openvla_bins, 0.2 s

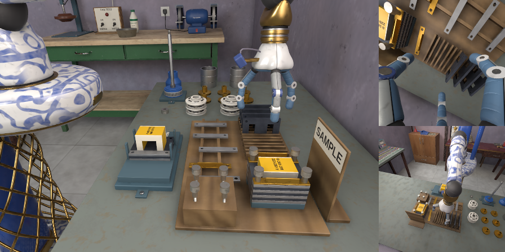R 190 -45 596, 2 94 34, 9 -34 94, 121, tips 0 -68 147, 59 34 147, -59 34 147. Base. Camera 355, -3 -88 -47

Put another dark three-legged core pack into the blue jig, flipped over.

128 132 131 121 128 128 217 128 128 128 128 128 128 128 128 128 128 128 128
